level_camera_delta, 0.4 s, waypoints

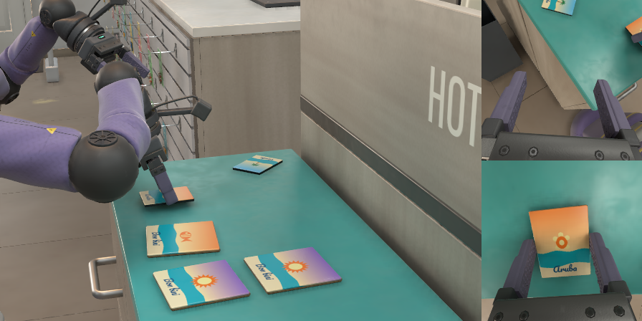R -126 418 1103, 31 94 9, 27 1 -96, 54. L -202 297 1347, 73 60 -32, -41 2 -91, 68. Camera 442, -1 32 95, 100 3 0

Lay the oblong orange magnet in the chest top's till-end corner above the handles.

R497479509500500500490 L500500500500500500500
